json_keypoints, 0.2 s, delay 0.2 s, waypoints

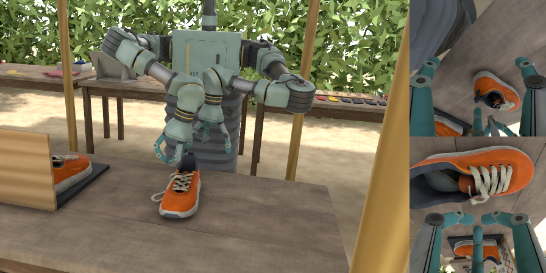R 488 -53 112, 8 -26 -96, 84 -51 21, 15, tips 0 -15 132, 13 8 133, -13 8 132. L 332 51 128, 6 -6 -100, 31 95 -4, 142, tips 0 82 146, 71 -41 146, -71 -41 146. Base. Camera 1448 172 535, -94 -11 -32, -13 99 5
{"right": {"points": [478.8, -21.4, 227.2, 473.6, -44.1, 108.2, 502.6, -61.7, 115.4], "thumb": [0.0, -15.4, 132.4], "index": [13.0, 7.6, 132.7], "middle": [-13.5, 7.9, 132.3]}, "left": {"points": [325.0, 58.4, 247.7, 357.1, 127.9, 124.8, 306.6, -26.0, 131.5], "thumb": [0.0, 81.9, 146.2], "index": [71.3, -41.4, 146.3], "middle": [-71.2, -41.3, 146.4]}, "base": [0.0, 0.0, 0.000]}

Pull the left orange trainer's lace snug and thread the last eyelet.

{"right": {"points": [482.9, -25.8, 243.9, 477.3, -48.8, 124.9, 506.7, -66.7, 132.2], "thumb": [0.0, -15.3, 132.5], "index": [12.7, 7.0, 132.5], "middle": [-13.9, 7.8, 132.4]}, "left": {"points": [324.7, 57.8, 248.7, 356.9, 127.4, 125.9, 306.4, -26.5, 132.4], "thumb": [0.0, 81.8, 146.3], "index": [71.2, -41.5, 146.3], "middle": [-70.7, -41.4, 146.1]}}
